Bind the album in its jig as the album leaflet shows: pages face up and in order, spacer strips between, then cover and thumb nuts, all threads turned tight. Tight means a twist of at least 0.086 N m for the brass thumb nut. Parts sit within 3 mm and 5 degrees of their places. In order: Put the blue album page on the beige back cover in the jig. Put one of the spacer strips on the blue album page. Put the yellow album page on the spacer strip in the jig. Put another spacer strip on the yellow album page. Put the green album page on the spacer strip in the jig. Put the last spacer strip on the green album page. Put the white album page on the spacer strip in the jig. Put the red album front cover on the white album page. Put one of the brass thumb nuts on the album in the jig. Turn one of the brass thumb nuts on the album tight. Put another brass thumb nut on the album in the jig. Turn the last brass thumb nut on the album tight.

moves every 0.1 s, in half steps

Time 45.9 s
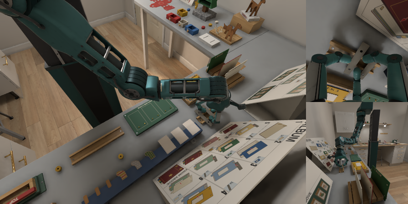C555 R565646335500600500417500444030t500476637i520512637m480512636e485590332

hold
hold
Rt500505500i496497500m504498501
hold
Ri496497500m504498500
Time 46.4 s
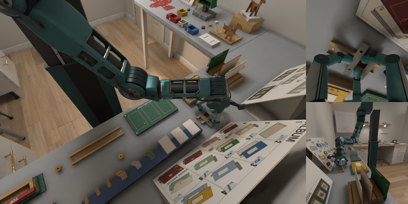C555 R565646335500600500417500444024t500480637i517510637m482510637e485590332

Rt500499500i499500500m505497500
hold
Rm505497499
Rt500503498i497498498m501499498
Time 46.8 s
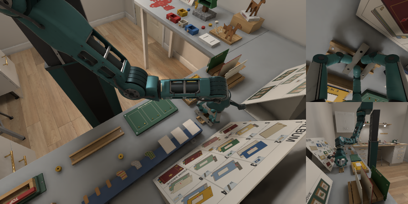C555 R565646335500600500417500444021t500478637i517510637m486508637e485590332

Rt500505497i495497497m503498497
Rm502499497
Rt500504498
Ri497498498m502498499
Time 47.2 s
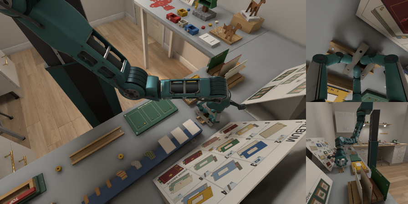C555 R565646335500600500417500444020t500478637i515509636m486508636e485590332

Rm501498499
hold
R500496500i498498499m501499500
R500486500i499498499m500499500
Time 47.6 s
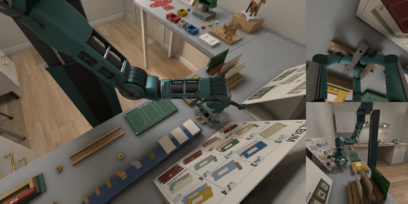C555 R565646335500600500417500444020t500478637i515508636m486508636e485590332

R500466500i500498500m500499500
R500440500i500498500m499499500
R500430522t500504498i500498500m499499500
R501436562i500498500m499499500
